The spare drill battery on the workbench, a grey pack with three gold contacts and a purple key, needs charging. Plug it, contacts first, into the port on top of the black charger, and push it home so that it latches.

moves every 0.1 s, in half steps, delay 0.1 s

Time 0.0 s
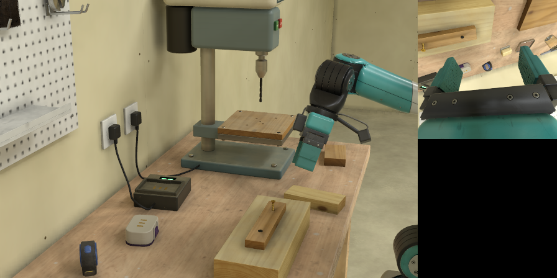C518 R551617551466590475491470405094e633593571

hold
R500496500
R500488500e500488500
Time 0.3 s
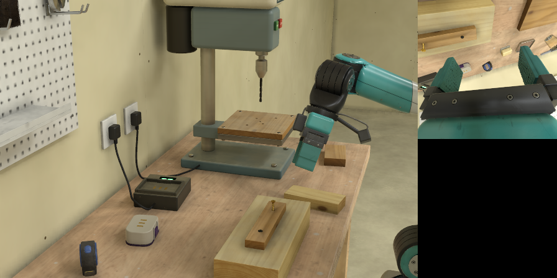C518 R551617551465590475491470405094e632593571

R500476500e503474500
R500464500e503462500
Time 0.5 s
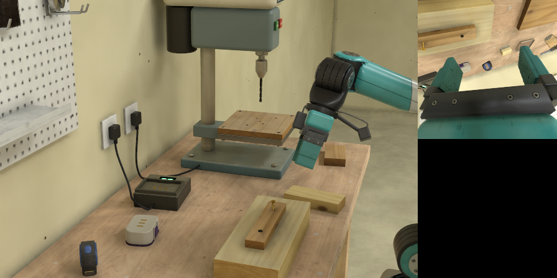C518 R551614551465590475491470405094e633590571

R500454500e494458501
R500446500e483458502
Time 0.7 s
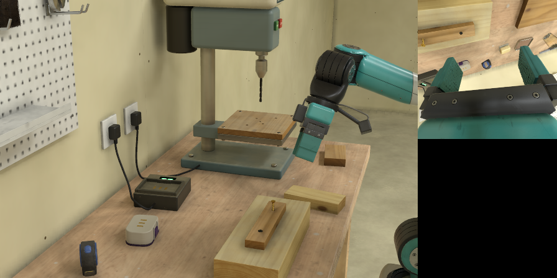C518 R551609551466590475492470405094e632586571

R500450500e488458503
R500458500e497458500
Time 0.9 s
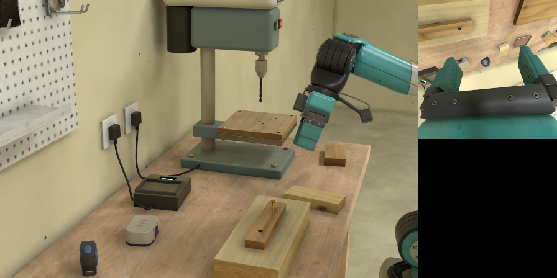C518 R551602551465590475491470405094e630581571

R500460500e503458500
R500460500e503458500
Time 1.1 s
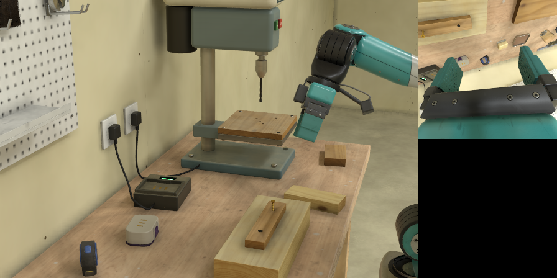C518 R551599551466590475491470405094e631576571

R500458500e500460500
R500458500e500460500
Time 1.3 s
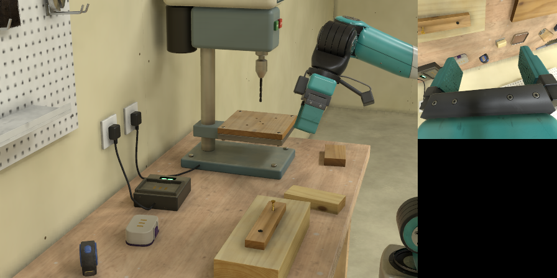C518 R551593551465590475491470405094e631572571

R500458500e500458500
R500456500e499458502
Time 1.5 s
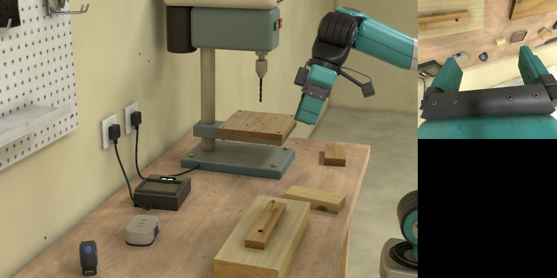C518 R551590551466590475491470405094e631567571

R500460500e503458500
R500458500e500458500
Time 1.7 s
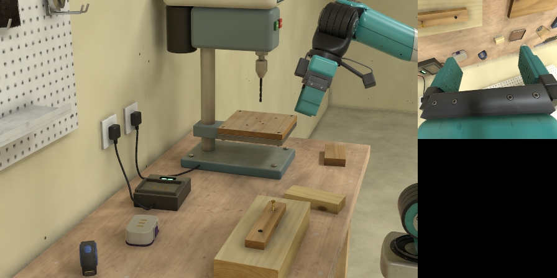C518 R551585552466590475491470405094e631563571

R501458498e500458500
R500460500e503458500
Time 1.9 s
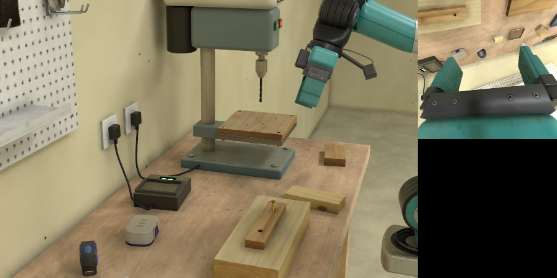C518 R551581551466590475491470405094e630558571

R500464500e508458499
R500472500e517462498
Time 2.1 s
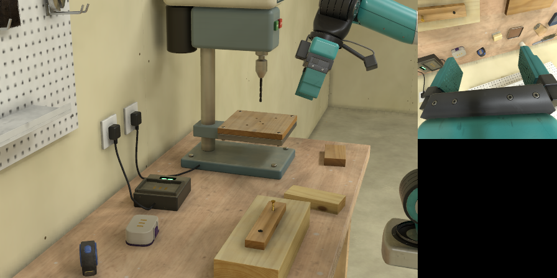C518 R551576551466590475491470405094e631553571

R500484500e511476498
hold
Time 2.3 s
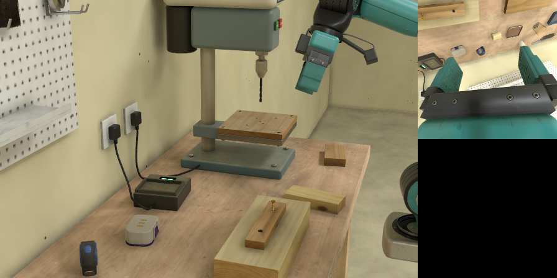C518 R551574551466590475492470405094e633550571

hold
hold
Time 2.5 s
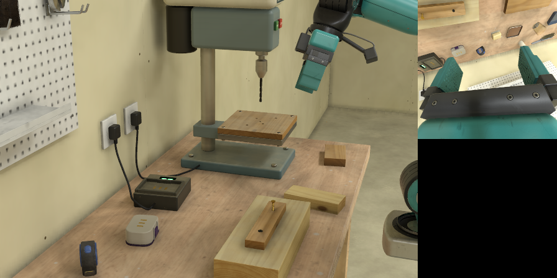C518 R551574551466590475491470405094e633550571

hold
R486506505498506499500
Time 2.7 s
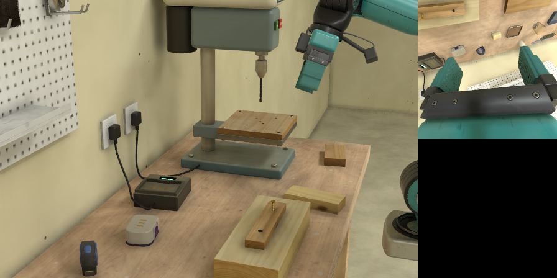C518 R550575552465590475491470405094e633550571

R472514511498512496500
R447524520496520495500
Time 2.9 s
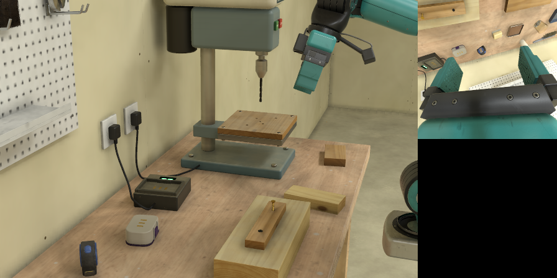C518 R546577553466591476485469406094e631550571

R430534527495528494500
R420542533495532494500
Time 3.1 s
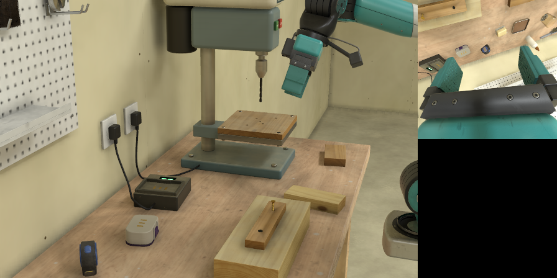C518 R540580555466591477477468408094e627550572

R415546536496534492500
R414548538496536492500
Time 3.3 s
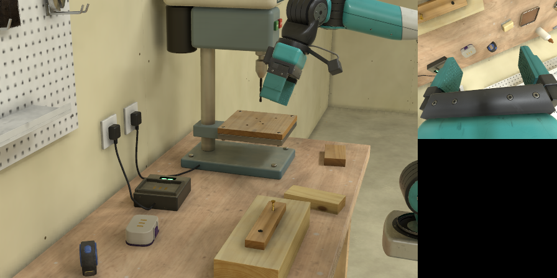C518 R531585559466592480464467413094e621550572

R414552538495536494500
R418554536495536494500
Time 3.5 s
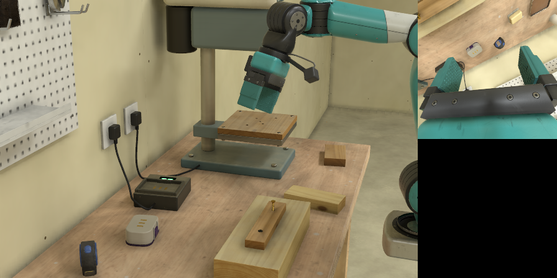C518 R519592564466593483449467421094e614551573

R417558537496536492500
R418562539496536492500
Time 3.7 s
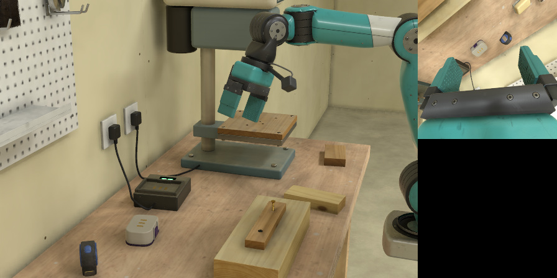C518 R512597567468593485440467427094e605553574

R424562538495536494500
R425562536495536494500
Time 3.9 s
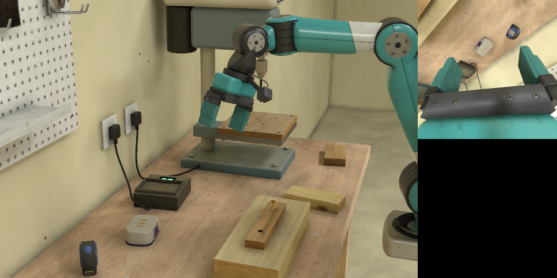C518 R504604571469594487430468436094e597555575

R424566538498536493500
R428570539498536493500
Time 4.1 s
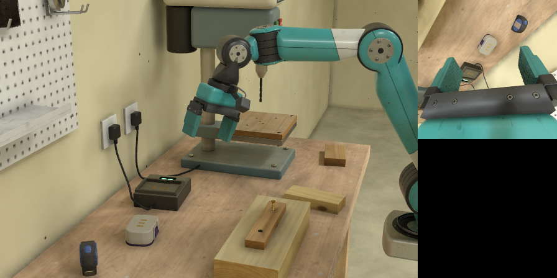C518 R494613577470595491419470449094e588559576

R432572537496534492500
R434572538496534492500
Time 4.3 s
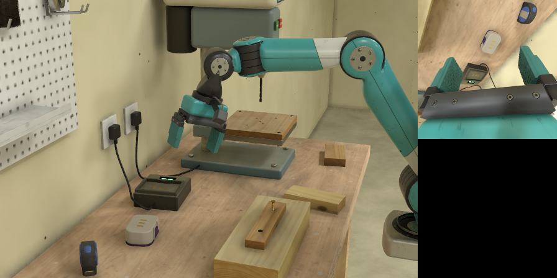C518 R487621581473596493412472461094e580564578

R432576537498536493500
R438576536498536493500
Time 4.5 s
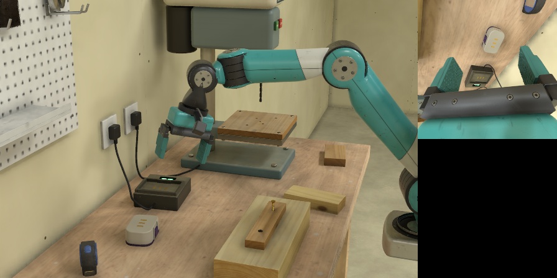C518 R479629585475597496407475473094e571571579

R442578537499536492500
R444582538499536492500
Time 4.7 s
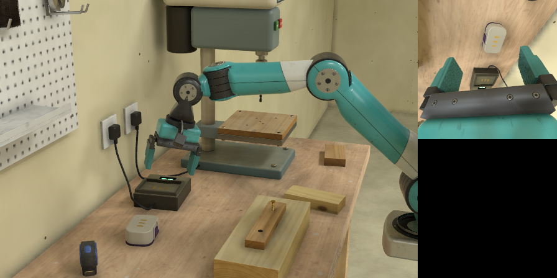C518 R473638589478598498403478487094e563578581

R446582535498534493500
R452580534498534493500
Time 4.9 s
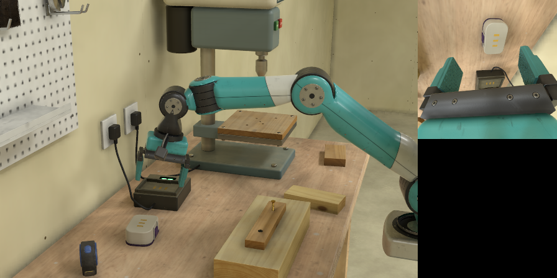C518 R467647593481598500402481500094e555588582

R459574531499532494500
R469558524501524496500
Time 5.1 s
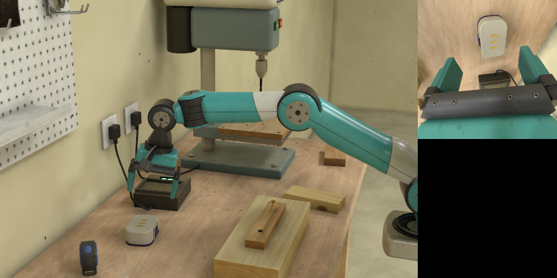C518 R463655596484599502402484511094e550598583

R479536514500514497500
R491516506500508500500
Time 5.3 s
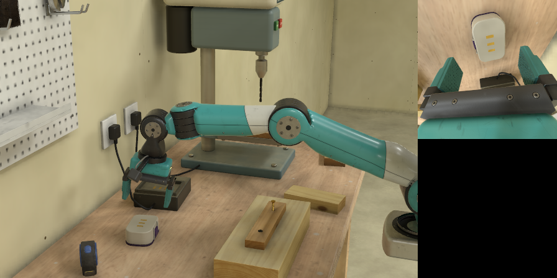C518 R461658597485599502402484515094e547604584

hold
hold
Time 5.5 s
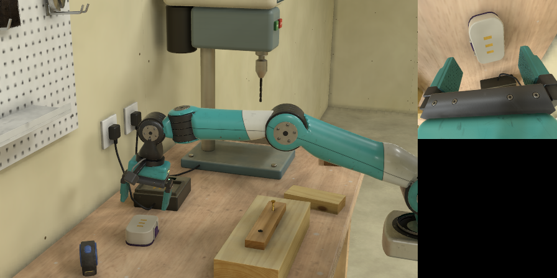C518 R461658597484599503403484516094e546605584

hold
R494516505
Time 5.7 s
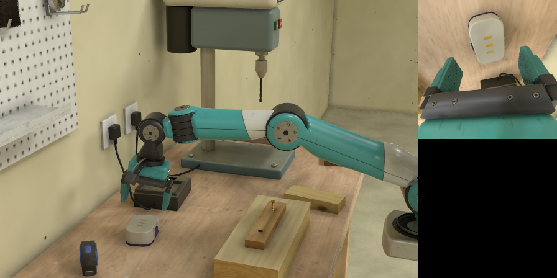C518 R461659597484599503403484516094e546605584

R488534513
R488556513
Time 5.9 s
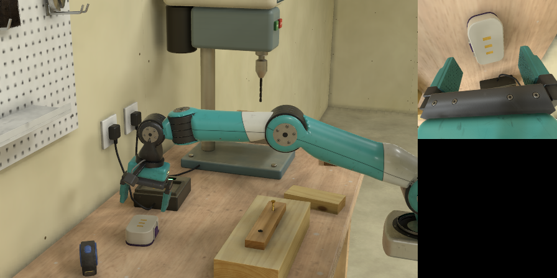C518 R460663599484599503403484516094e545609585

R491562508500498500500
R494564505
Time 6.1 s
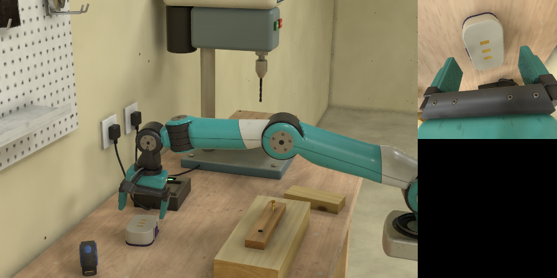C518 R459671600485599502402484515094e544613586

R496552502
R497536500
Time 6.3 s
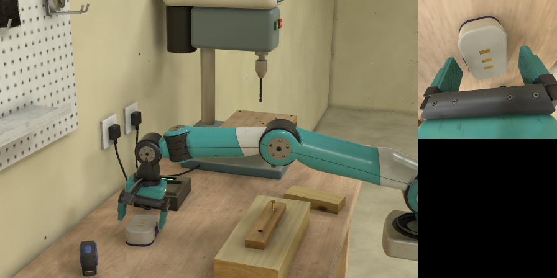C518 R459676600485599502402484515094e543616586

R498520499
R500506500
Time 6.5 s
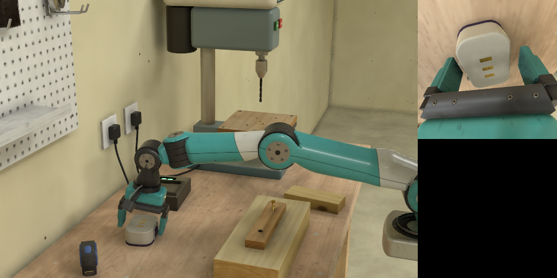C518 R458678600484599502402484515094e542617586

hold
hold
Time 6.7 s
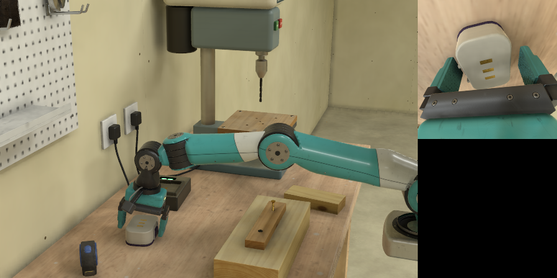C518 R458678600484599502402484515094e542617586

R500500500
R500500500500500500460
R500500500500500500460
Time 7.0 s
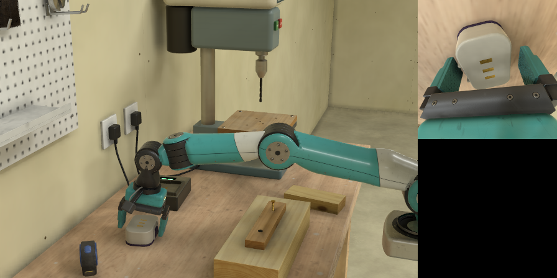C518 R458678600484599502402484515094e542617586

R500500500500500500460
R500500500500500500460
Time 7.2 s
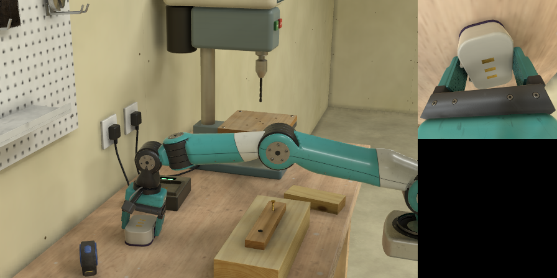C518 R458678600485599502402484515073e542617586

R500500500500500500490
R500500500500500500490
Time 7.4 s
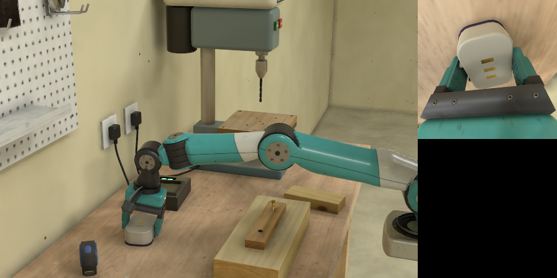C518 R458678600485599502402485515073e542617586

R500500500500500500490
hold
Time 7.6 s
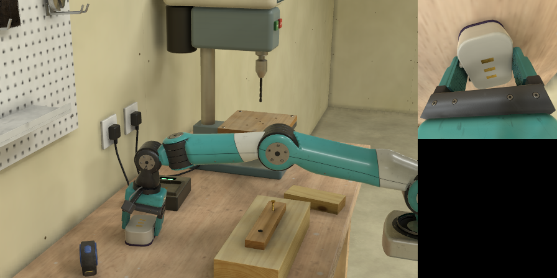C518 R459678600485599502402485515073e542618586

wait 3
R500494500
R504486501
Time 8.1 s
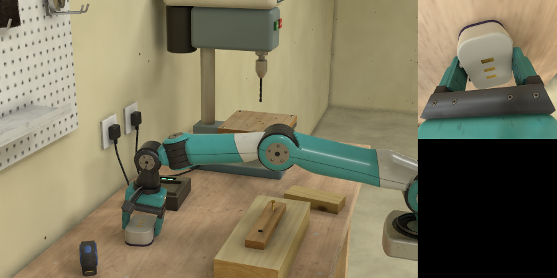C518 R459678600485599502402485515073e542617586

R523474502500502500500
R545468507498504496500
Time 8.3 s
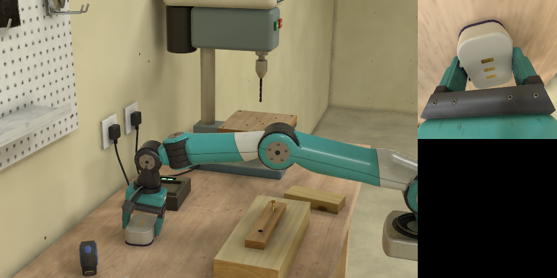C518 R460676600485599502402485515073e544612586

R572468511499504492500
R594474516498504489500
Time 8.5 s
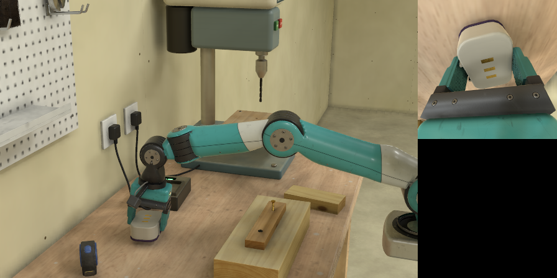C518 R468673601488599502402488518073e548602587

R605482514498506489500
R608494516498506489500
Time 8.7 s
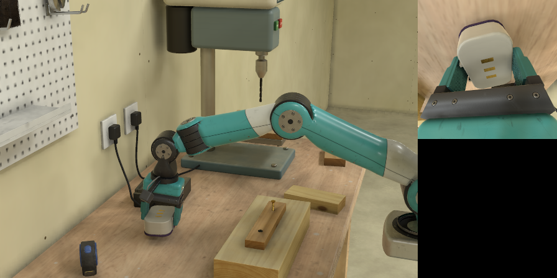C518 R479671603492600501402492520073e554591587

R604500516498506489500
R596504515497506490500
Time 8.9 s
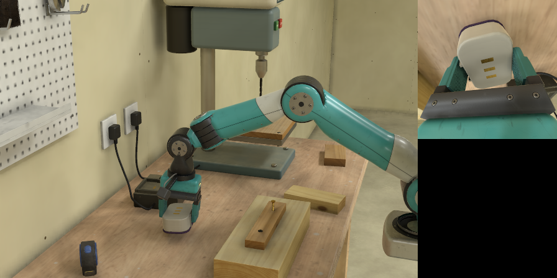C518 R491671605496600501403496522073e560584588

R567504511499504492500
R547504508499502494500
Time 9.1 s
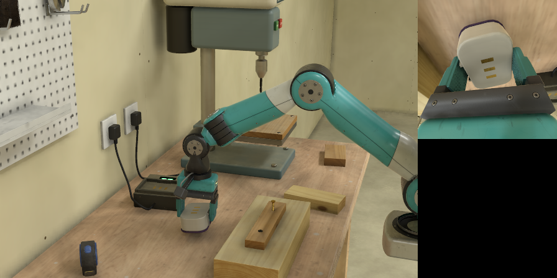C518 R499672606498600500403498524073e563580589

R522502501
R506498502
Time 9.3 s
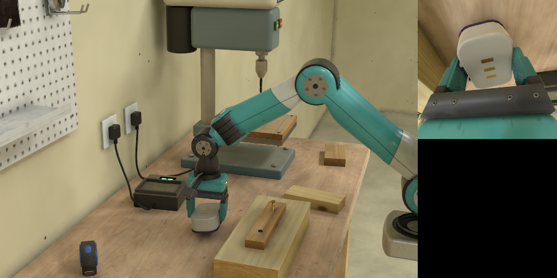C518 R502673606499600500403499524073e564578589

hold
hold
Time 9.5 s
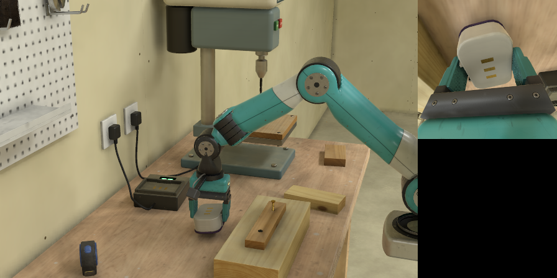C518 R502673607499600500403499524073e564578589

R498506499502500507500
R498514499504500515500
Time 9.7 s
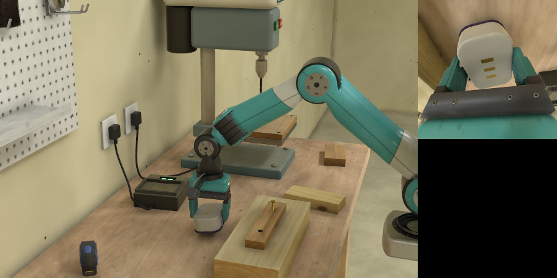C518 R502673607498600501403497524073e565578589

R500518500504502521500
R500518500504502521500
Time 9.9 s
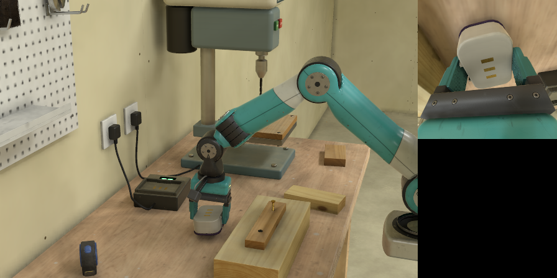C518 R502676607490599502404490524073e566577589

R500514500503500512500
R500506500
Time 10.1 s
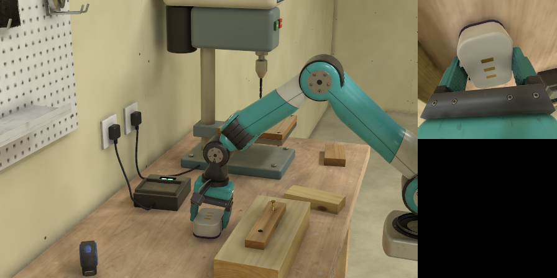C518 R502677607485599504404484524073e566577589

R498504499
hold
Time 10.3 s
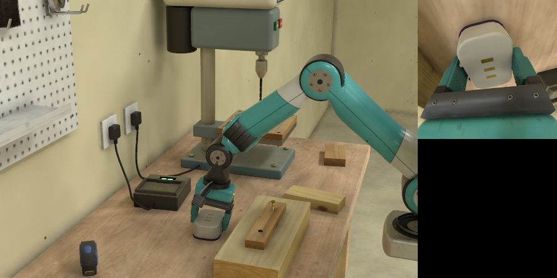C518 R502677607485599504404485524073e566577589

R500504500500500503500
hold
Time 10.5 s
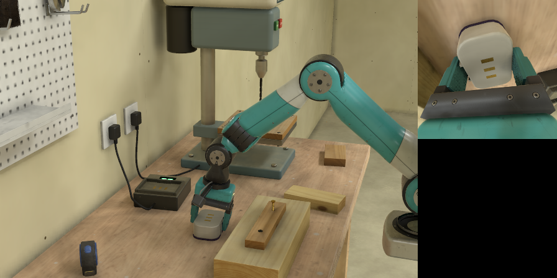C518 R502677607485599504404484524073e566577589

hold
R500502500499500502521
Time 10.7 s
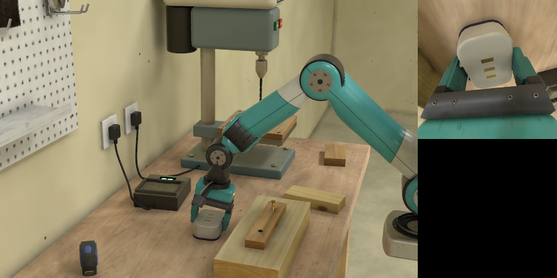C518 R502677607484599504404484524073e566577589

R501500498
hold
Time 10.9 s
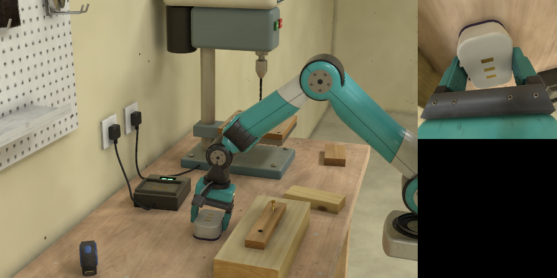C518 R502678607484599503404484524092e566577589

hold
hold
